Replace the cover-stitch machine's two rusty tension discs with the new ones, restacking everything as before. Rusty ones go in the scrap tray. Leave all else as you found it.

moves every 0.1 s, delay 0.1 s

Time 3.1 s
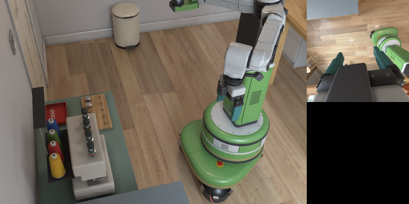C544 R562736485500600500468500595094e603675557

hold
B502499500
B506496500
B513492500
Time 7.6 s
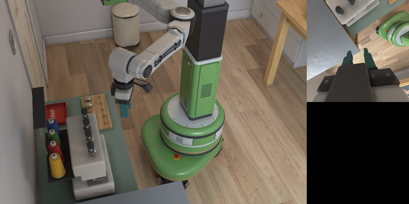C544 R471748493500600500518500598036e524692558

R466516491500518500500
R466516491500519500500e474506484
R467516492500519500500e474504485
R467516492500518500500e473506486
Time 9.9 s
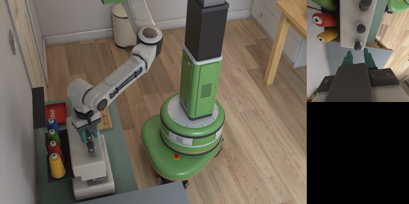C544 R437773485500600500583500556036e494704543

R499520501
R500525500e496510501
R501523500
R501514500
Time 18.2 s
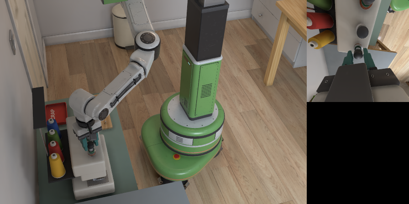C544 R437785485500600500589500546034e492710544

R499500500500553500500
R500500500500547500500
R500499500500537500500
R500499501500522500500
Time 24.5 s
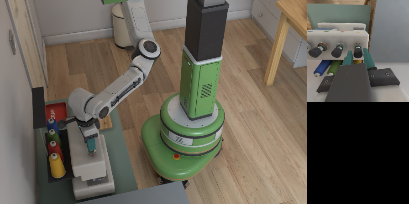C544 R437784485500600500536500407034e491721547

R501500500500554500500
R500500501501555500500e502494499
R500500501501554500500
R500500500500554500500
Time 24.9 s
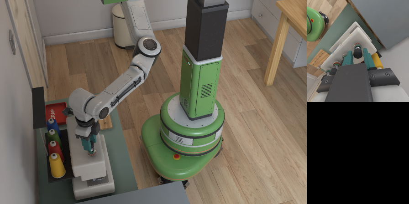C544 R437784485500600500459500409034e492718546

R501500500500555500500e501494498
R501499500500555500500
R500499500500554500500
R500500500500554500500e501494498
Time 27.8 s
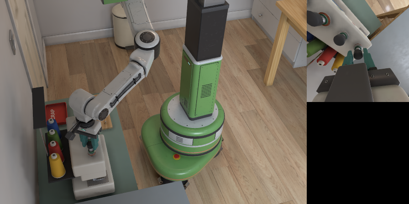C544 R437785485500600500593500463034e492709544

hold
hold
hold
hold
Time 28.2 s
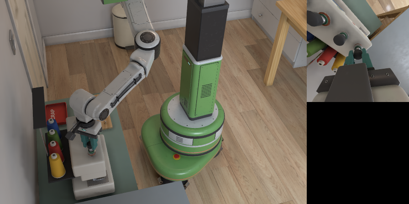C544 R437785485500600500593500463026e492709544

hold
R500499500500485499500
R500499500500469500500e499498499
R500499500500457500500
R500499500500450500500
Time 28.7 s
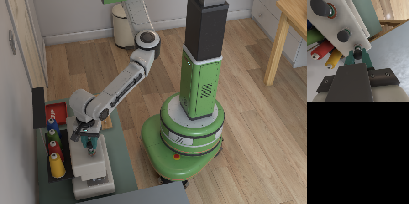C544 R437785485500600500600500492026e492709544

R500499500500446500500
R500499500500446500500e500501500
R500498500500445500500
R500498500500445500500
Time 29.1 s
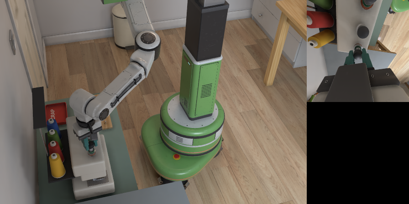C544 R437785485500600500576500564026e492710544

R500498500500445500500e499502500
R500498500500445500500
R500498500500445500500
R500498500500445500500e500500500
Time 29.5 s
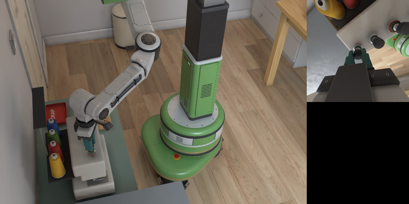C544 R437785485500600500506500600026e492711544

R500498499500446500500
R500498499500446500500
R500498500500445500500
R500497500500445500500e500502501
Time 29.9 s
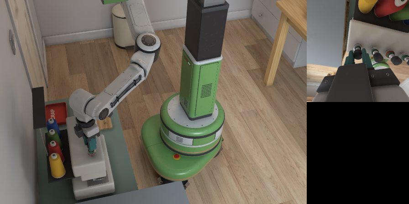C544 R437785485500600500433500574026e492713545

R501497500500445500500
R501497499500445500500e500501501
R501497500500445500500
R501497500500445500500
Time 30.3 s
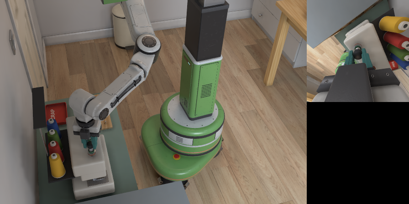C544 R437785485500600500400500502026e492714545

R500497500500445500500e500503501
R501497500500445500500
R501497500500445500500
R501496500499445500500e501503501
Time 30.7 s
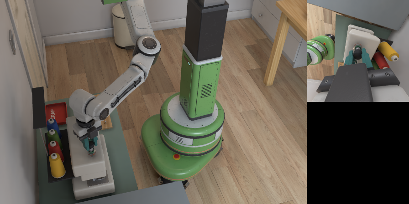C544 R437785485500600500429500429026e492717546

R501496500499446500500e502501501
R501496500500446500500e500503501
R501496500500445500500e499504501
R501496500499446500500e499505501
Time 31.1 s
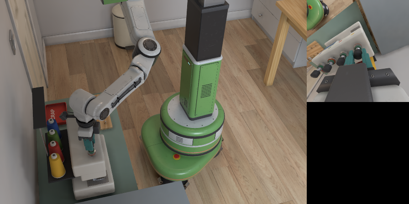C544 R437785485500600500501500400026e491719547

R501496500500453500500e499504501
R501496500500462500500e499502500
R501496500500478500500
hold
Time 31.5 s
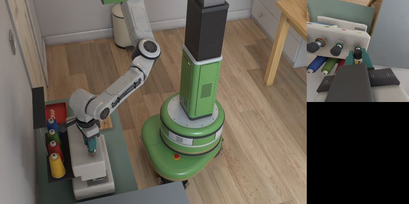C544 R437785485500600500560500420026e491721547

hold
hold
R500496500500500500510
R501496500500500500508
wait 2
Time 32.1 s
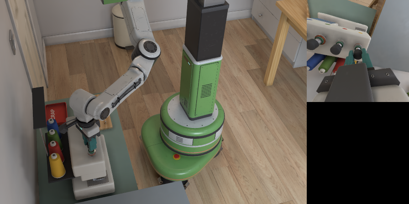C544 R437785485500600500562500422027e491721547

hold
hold
hold
hold
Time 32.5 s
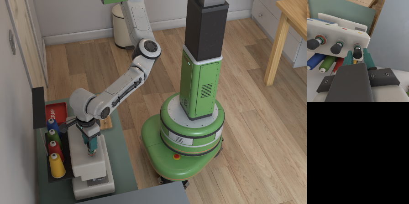C544 R437784485500600500562500422034e491721547

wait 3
R499500500500515500500
R500500500500531500500
R500499500499543500500
R500499500499550500500e503493498
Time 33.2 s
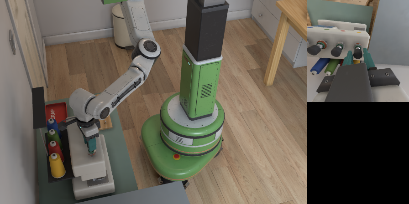C544 R437784485500600500544500410034e491720547

R500499500500554500500
R500500500500554500500
R500500501500554500500e501494498
R500500500500555500500
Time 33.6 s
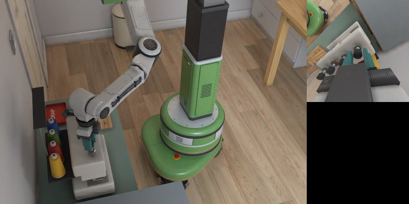C544 R437784485500600500469500405034e492718546

R501499500500555499500
R500500501500555500500e500494497
R500500501500555500500
R501500500500554500500
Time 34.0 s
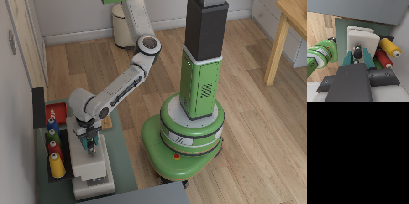C544 R437784485500600500410500456034e492716546

R500500500500554500500e500495498
R500500500500555500500
R500499500500555500500
R500499500500555500500e499496498
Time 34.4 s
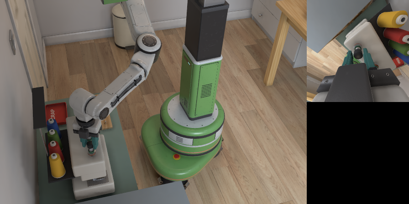C544 R437784485500600500406500534034e492714545

R500500500500555500500
R500500500500554500500
R499500500500554500500e499495498
R500500500500555500500
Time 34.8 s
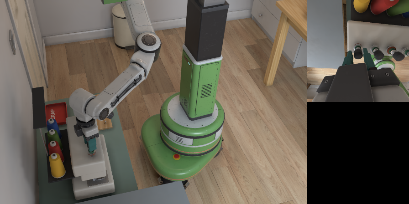C544 R437784485500600500459500591034e492713545

R500500501500555500500
R500500501500555500500e501495499
R500499500500555500500
R500499499500555500500
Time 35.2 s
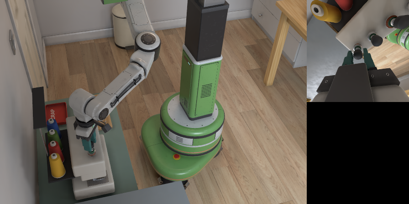C544 R437785485500600500538500593034e492711544

R499500501500554500500
R499500501500554500500e501496500
R500500500500555500500
R501500500500554500500
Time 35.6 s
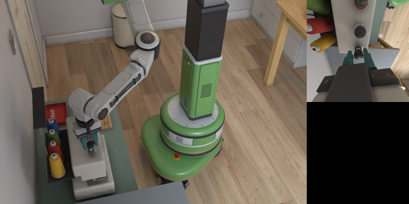C544 R437785485500600500593500537034e492709544

R500500500500547500500e501497500
R500499500500537500500
R500499500500522500500
hold
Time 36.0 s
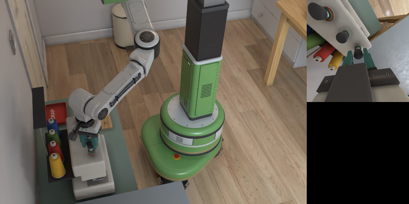C544 R437785485501600500595499470034e492708543

R500500500
hold
R500500500500500501466
hold
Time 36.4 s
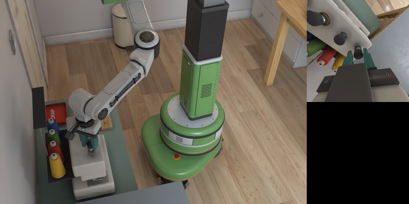C544 R437785485500600500593500463034e492708543

R500499500500500500500
hold
hold
hold
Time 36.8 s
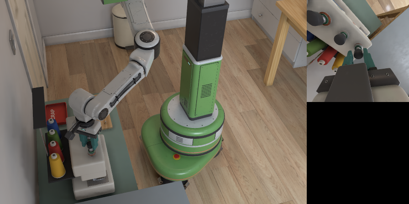C544 R437785485500600500593500463034e492708544

hold
hold
hold
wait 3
R500500501500485500500
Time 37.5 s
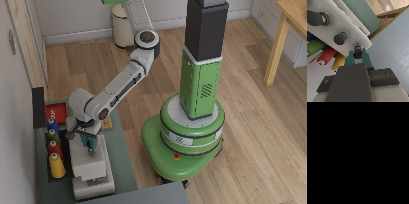C544 R437785485500600500593500463025e492708543

R500500501500469500500
R500500501500457500500e500500500
R500499501500450500500
R500499501500446500500
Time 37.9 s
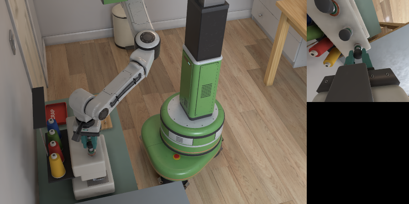C544 R437785485500600500600500500025e492709544

R500499501500445500500e500501500
R500499501500445500500
R500499501500444500500
R499499501500445500500
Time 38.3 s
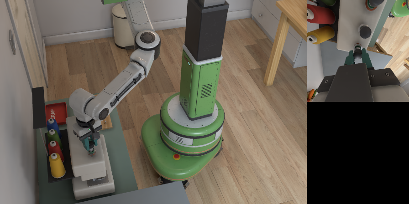C544 R437785485500600500570500572025e492710544

R499499501500445500500e500502501
R499499501500445500500
R499498501500445500500
R499498501500445500500e501502501
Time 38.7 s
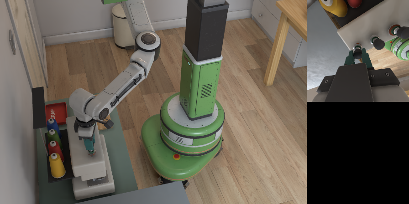C544 R437784485500600500496500600025e492711544

R499498501500445500500
R499498500500445500500
R499498500499445500500e500502501
R499498500499445500500
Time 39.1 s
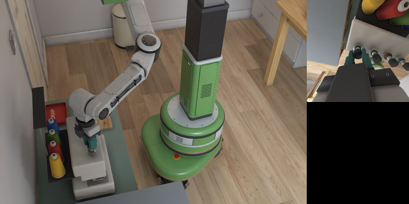C544 R437784485500600500425500567025e492713545

R499498500500445500500
R499498500500445500500e500503501
R499497500500445500500
R499497500500445500500
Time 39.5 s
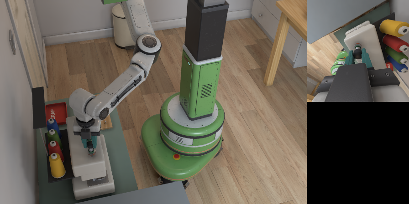C544 R437784485500600500400500493025e492715545

R500497500499446500500e500503501
R500497500500446500500
R500497500500445500500
R500497500500445500500e499504501
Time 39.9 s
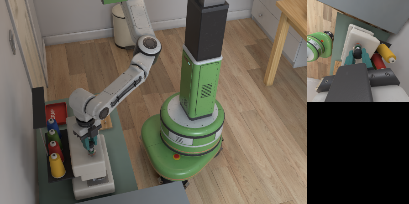C544 R437784485500600500436500423025e492717546

R500497500500445500500
R500497500500445500500e499503501
R500497500500447500500
R500496500500453500500
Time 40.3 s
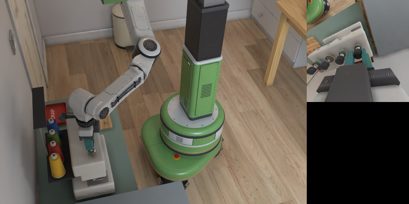C544 R437784485500600500511500401025e491719547

R500496500500462500500e499502500
R500496501500478500500
hold
hold
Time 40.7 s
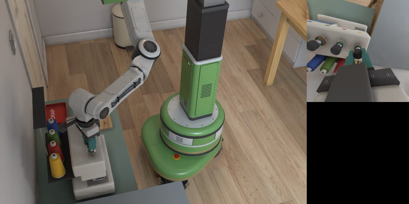C544 R437784485500600500561500421025e491721547

hold
R500496501500500500510
R500496501500500500509
hold
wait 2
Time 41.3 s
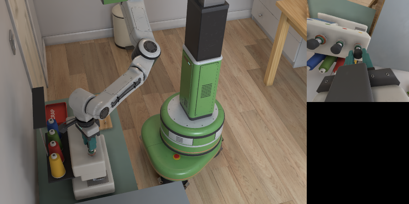C544 R437784485500600500562500421032e491721547

R500501500
hold
hold
hold
R500500501500515500500
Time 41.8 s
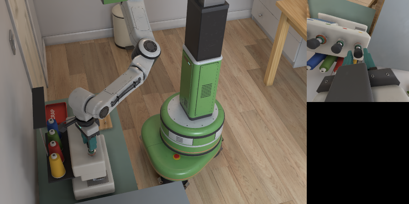C544 R437783485500600500562500421034e491720547

R500500501500531500500
R501500500500543500500e502494498
R501500500500550500500
R501499500500554500500
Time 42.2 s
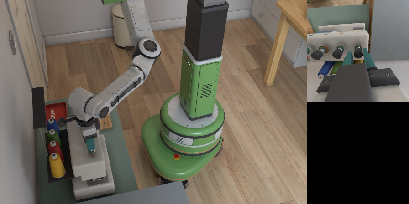C544 R437784485500600500527500404034e491719547

R500500500500555500500e501493498
R500500500500554500500
R500499500500554500500
R500500500500555500500e501494498
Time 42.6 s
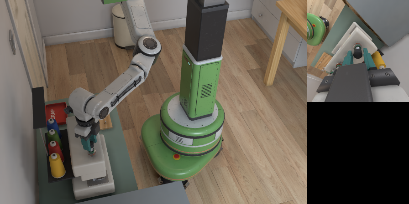C544 R437784485500600500450500413034e492717546

R500500500500555500500
R501500500500555500500
R500499500500555500500e500495498
R500500500500554500500
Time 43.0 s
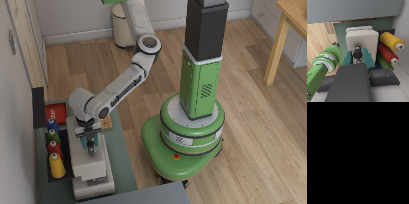C544 R437784485500600500403500476034e492715546

R500500501500554500500
R501500501500555500500e501494498
R501499500500555499500
R501499499500555500500
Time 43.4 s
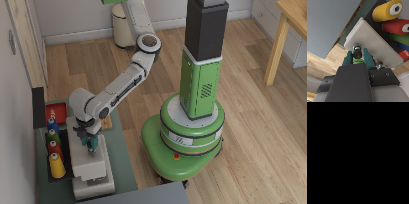C544 R437784485500600500415500553034e493713545

R500500501500555500500
R500500501500554500500e501495499
R500500500500554500500
R500500500500555500500
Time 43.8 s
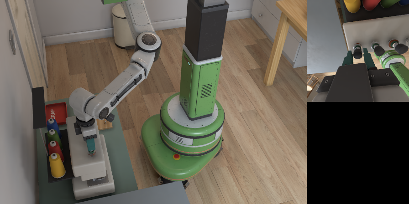C544 R437784485500600500479500598034e493711544

R500500500500555500500e500496499
R500500500500555500500
R500499500500555500500
R500500501500555500500e500497499
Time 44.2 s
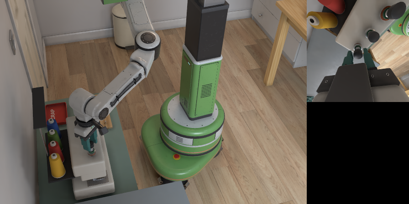C544 R437784485500600500556500583034e492710544

R500500500500555500500
R500500500500554500500
R500500500500553500500e501497500
R500500500500547500500
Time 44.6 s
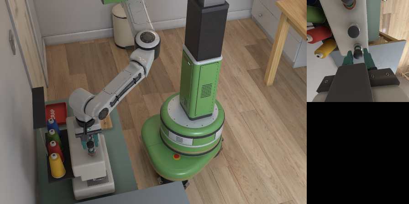C544 R437784485500600500599500517034e492709544

R500499500500538500500
R500499500500522500500
hold
hold
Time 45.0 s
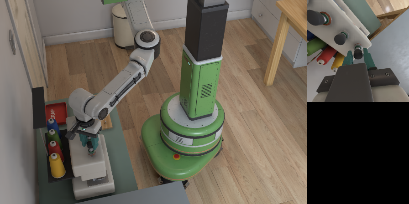C544 R437784485501600500593499463034e492708544

hold
R500500501500500501466
hold
R500500500500500500500
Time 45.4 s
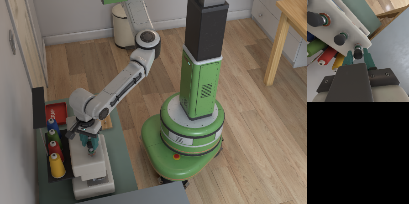C544 R437784485500600500593500463034e493708544

hold
hold
hold
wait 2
R500499500500485500500
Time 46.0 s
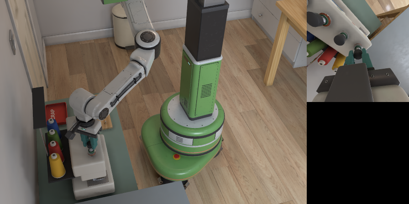C544 R437784485500600500593500463026e493709544

R500499500500469500500e499499499
R500499500500456500500
R500499500500449500500
R500499500500445500500e500500500
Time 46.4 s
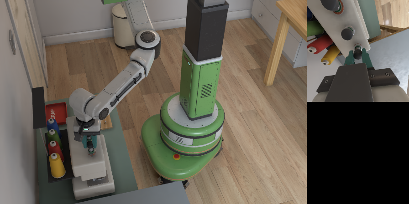C544 R437784485500600500599500511026e493709544

R500498500500445500500
R500498500500445500500
R500498499500444500500
R500498499500444500500e499501500
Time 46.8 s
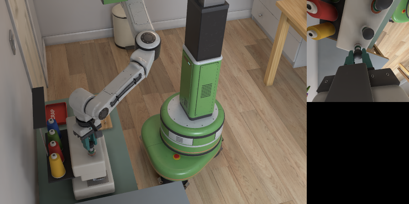C544 R437784485500600500561500579026e493710544

R500498499500444500500
R500498499500444500500
R500497499500444500500e499501500
R501497499500444500500
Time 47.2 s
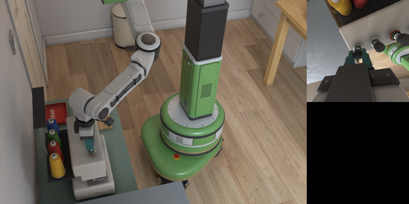C544 R437784485500600500483500599026e492711544

R501497499500444500500
R501497499500444500500e500501500
R501497499500445500500
R501497499500445500500
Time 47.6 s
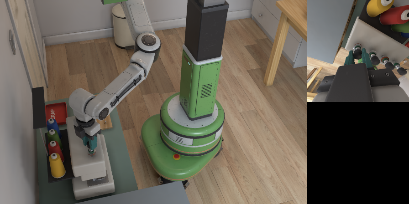C544 R437784485500600500417500555026e492713545

R501496499500445500500e500502501
R501498500500452500500e501501501
R500499500499462500500
R500500500499478500500
